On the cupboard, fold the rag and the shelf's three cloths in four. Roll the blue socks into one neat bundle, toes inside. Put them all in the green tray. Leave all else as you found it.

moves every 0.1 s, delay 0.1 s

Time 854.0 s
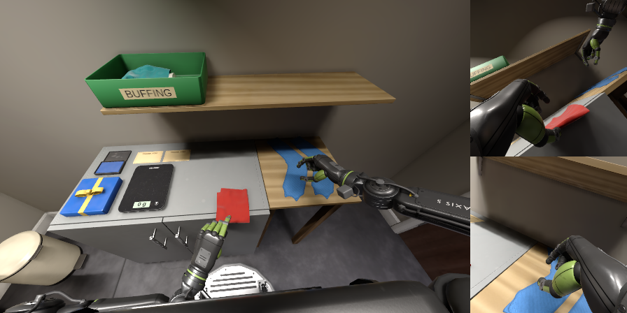C548 R562617339456583534484456588016t515525624i515569625m506543574r490540566l479539560e632555250 L491637294536548580480587456034t515487624i515420625m507457574r490460566l479461560e396615239

L501511500505500498500
L501511500504500498500
L502510501503499499500
L502507502502499499500
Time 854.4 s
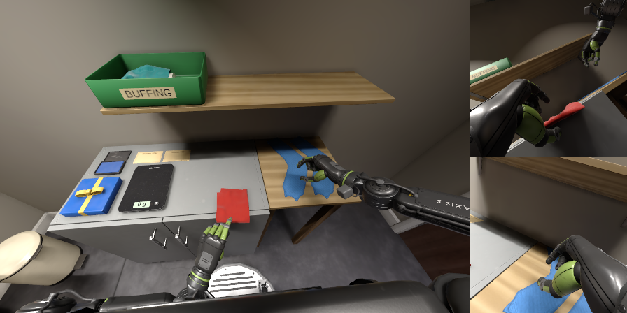C548 R562617339456583534484456588016t515525624i515569625m506543574r490540566l479539560e632555250 L492642295537541583484591462034t515487624i515420625m507457574r490460566l479461560e399618239

L501504502501500499500t500498500i500501500
L501502503t500499500
L501500504
L502499506t500495500i500505500m500500499r500500499l500500499
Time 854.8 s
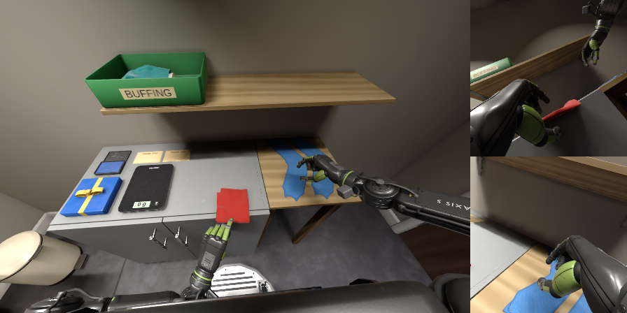C548 R562617339456583534484456588016t515525624i515569625m506543574r490540566l479539560e632555250 L493644296537539584485592464032t515485624i515420625m507457574r490460566l479461560e402619240

L502499508t500498500i500502500m499500500r499500500l501500500
L502500509t500496500i500504500l500500499
L501500510t500501500i500500501m500500501r500500501l500500501
L501499509t500497500i500504500m501500500r501500500l500500499
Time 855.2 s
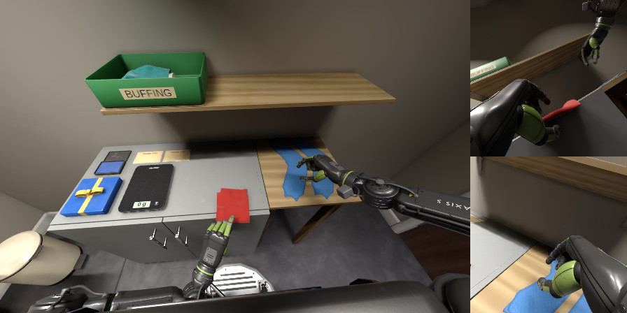C548 R562617339456583534484456588016t515525624i515569625m506543574r490540566l479539560e632555250 L494644299537539584485592464028t515483624i515423625m506457574r490460566l479461559e403620242

L501498507t500500501i500501500l501500500
L500499505
L500499504r499500500l500500501
Lm499500500
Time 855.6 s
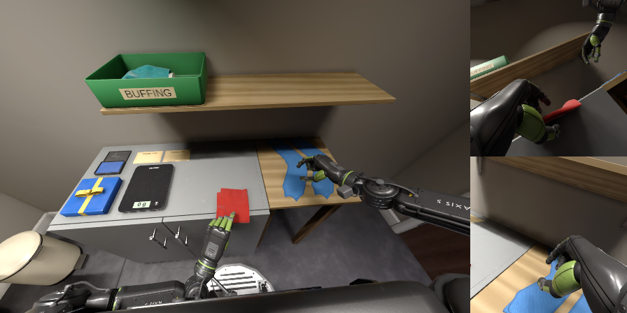C548 R562617339456583534484456588016t515525624i515569625m506543574r490540566l479539560e632555250 L495644302537539584485592464026t515482625i515425625m507457574r491460566l479461559e404620243

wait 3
L499500500
L498500500
hold
hold
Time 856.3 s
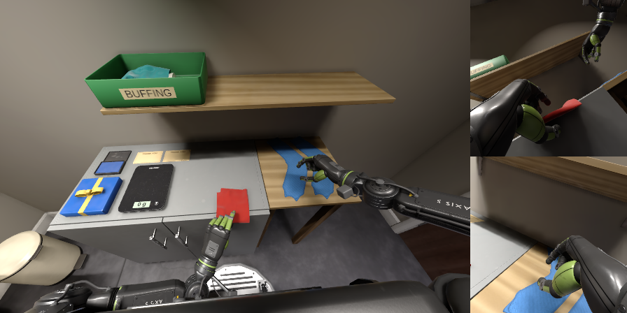C548 R562617339456583534484456588016t515525624i515569625m506543574r490540566l479539560e632555250 L495644303537539584485592464026t515482625i515425625m506457574r490460566l479461560e404620243

hold
L499500500
L499501500
hold
L500501500
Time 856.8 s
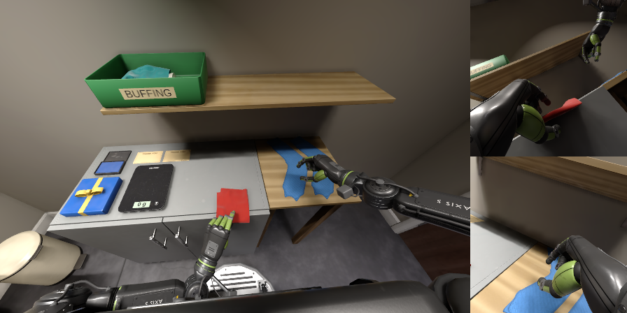C548 R562617339456583534484456588016t515525624i515569625m506543574r490540566l479539560e632555250 L495645303537539584485592464026t515482625i515425625m506457574r490460566l479461560e404620243

L500501500
L499501500
L499501500
L499501500
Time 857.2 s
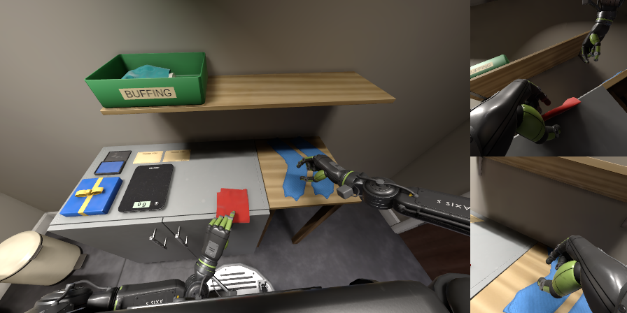C548 R562617339456583534484456588016t515525624i515569625m506543574r490540566l479539560e632555250 L495645303537539584485592464026t515482625i515425625m506457574r490460566l479461560e404620243

L499501499
L500501499
L500501500
L499501500
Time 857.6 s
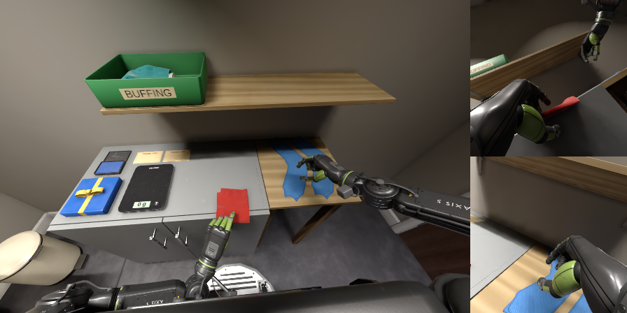C548 R562617339456583534484456588016t515525624i515569625m506543574r490540566l479539560e632555250 L495646303537539584485592464026t515482625i515425625m506457574r490460566l479461560e404620243

L499501500
L499501500
L499501500
L499501500
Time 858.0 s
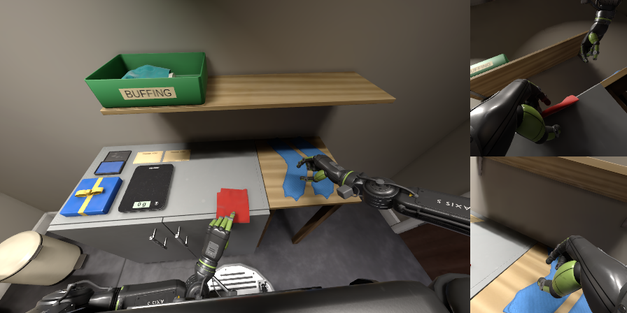C548 R562617339456583534484456588016t515525624i515569625m506543574r490540566l479539560e632555250 L495647303537539584485592464026t515482625i515425625m506457574r490460566l479461560e405620243

L499501500
L499501500
hold
L499501500
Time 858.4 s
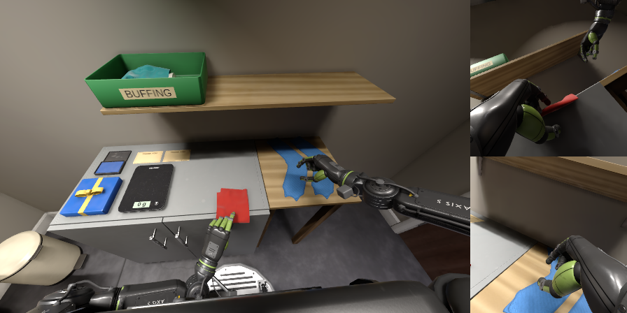C548 R562617339456583534484456588016t515525624i515569625m506543574r490540566l479539560e632555250 L495647303537539584485592464026t515482625i515425625m506457574r490460566l479461560e405620243

hold
L500501499
L500501500
L499501500
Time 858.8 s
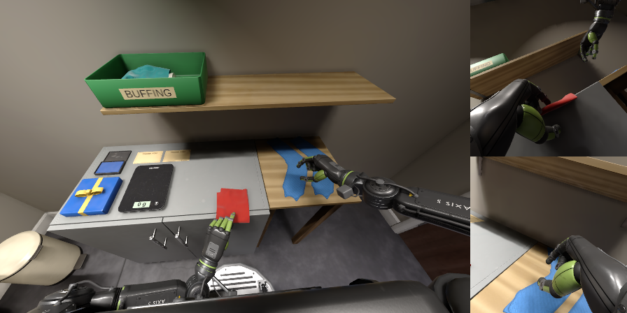C548 R562617339456583534484456588016t515525624i515569625m506543574r490540566l479539560e632555250 L495648303537539584485592464026t515482625i515425625m506457574r490460566l479461560e405621243

hold
hold
L499501500
Lt500498500i500501500
L500499500t500493499i500505499m500500499r500500499l500500499
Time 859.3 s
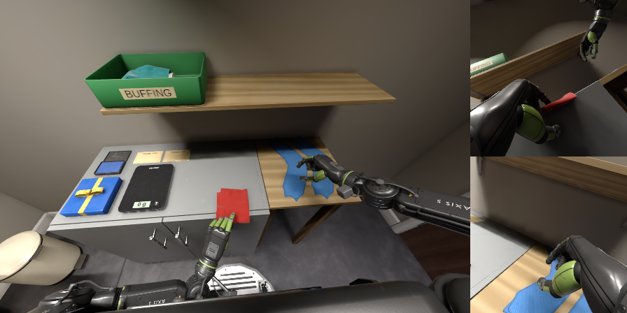C548 R562617339456583534484456588016t515525624i515569625m506543574r490540566l479539560e632555250 L495649303537539584485592464026t515482625i515425625m506457574r490460566l479461560e405621243

L500497499t500495500i500505500m501500500r501500500l501500500
L500497499t500496499
L499497499t500497500i500503500m500500501r500500501
L499497500t500497499
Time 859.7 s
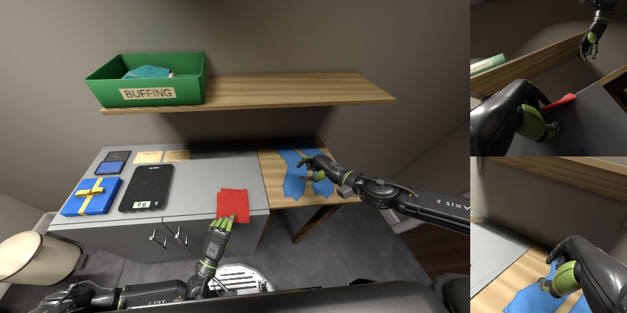C548 R562617339456583534484456588016t515525624i515569625m506543574r490540566l479539560e632555250 L495648303537539584485592464019t515477624i515429625m507457574r491460566l479461560e405621243

L500497500t501493499i501507499m500500498r500500498l500500498
L500497499t500501500i499500500m500499500r499500500l499500500
L500497499t500497500i500503500m500500499r500500499l500500499
L499497499t499499501i499502501m500500501r500500501l500500501
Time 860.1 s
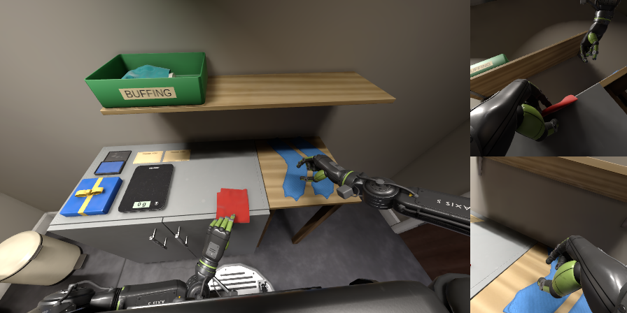C548 R562617339456583534484456588016t515525624i515569625m506543574r490540566l479539560e632555250 L495647303537539584485592464012t516472624i516434625m506457573r490460565l479461559e405621243

L499497499i500504500m500500501
L500497499t500497500i500505500
L500497500t500498499i500503499
Lt501494498i501506498m500500499r500500499l500500499
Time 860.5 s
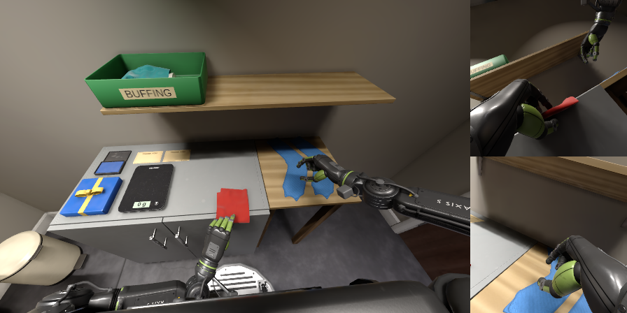C548 R562617339456583534484456588016t515525624i515569625m506543574r490540566l479539560e632555250 L496646302536539584485592464009t515470624i515437625m507457574r490460566l479461560e405620243

Lt500499500i500502500m499500500r500499500l501500500
Lt500496499i500504499m500500499r500500499l500500499
Lt500494498i501507498m500500497r500500497l501500497
Lt500499501i500502501m500500501r500500501l500500501
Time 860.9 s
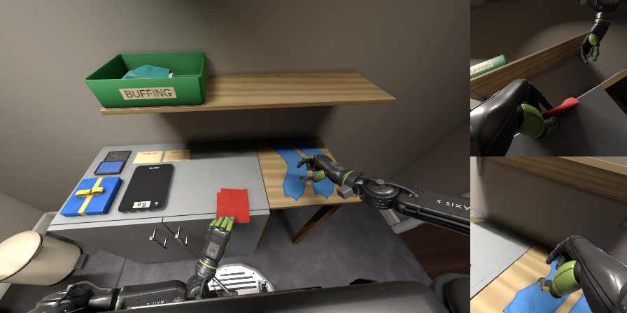C548 R562617339456583534484456588016t515525624i515569625m506543574r490540566l479539560e632555250 L496646302537539584485592464003t515467623i516441625m506456573r490459565l479461559e405620243

L499497501
L499495503t500501502i500500502l500500502
L500496502t500497500i501504500
Lt500495500i501506500
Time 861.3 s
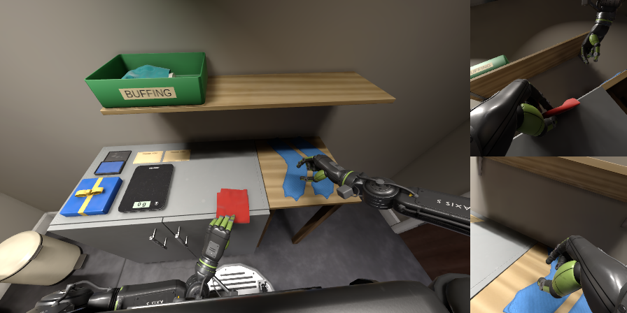C548 R562617339456583534484456588016t515525624i515569625m506543574r490540566l479539560e632555250 L496645303537539584485592464001t515465624i516443626m506457574r490460566l479461560e404620243

L499499500t500495500i501506499
Lt500496500i501506499
Lt500494499i501506498
Lt500493499i500503499
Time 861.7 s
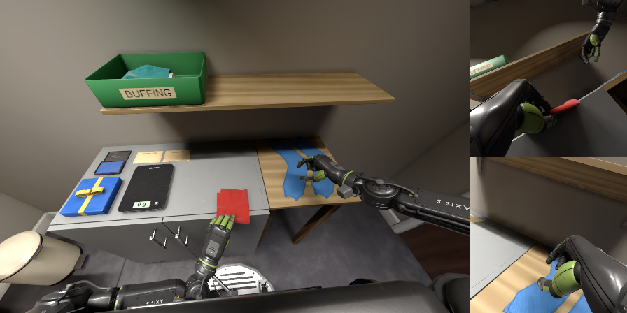C548 R562617339456583534484456588016t515525624i515569625m506543574r490540566l479539560e632555250 L496644303537539584485592464000t515463625i517447626m506457574r490460566l479461560e404620243

Lt500493498i500505498
Lt501488497i501510497m500500498r500500498l500500498
Lm500500497r500500497l501500497
L499499500t501490497i502508497m500500497r500500497
